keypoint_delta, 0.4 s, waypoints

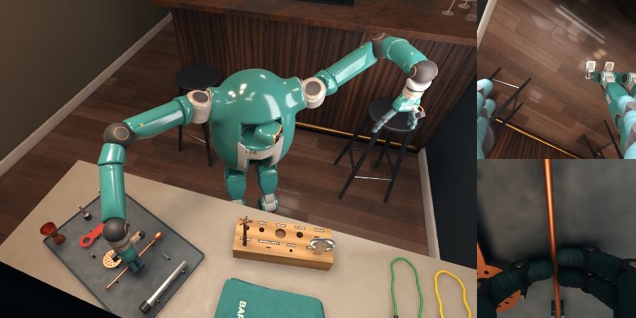R -397 1033 385, -5 100 -8, 80 -1 -60, 1, tips 0 -11 129, 12 7 130, -12 7 130. L 581 739 797, 0 100 0, -98 0 -19, 126, tips 0 75 145, 12 -74 147, -12 -74 147. Base. Camera 1048, -1 76 65, 100 1 0

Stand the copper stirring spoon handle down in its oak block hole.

R500489500504500497497500503t500506496i500493497m500495497 L500500499 B500500500
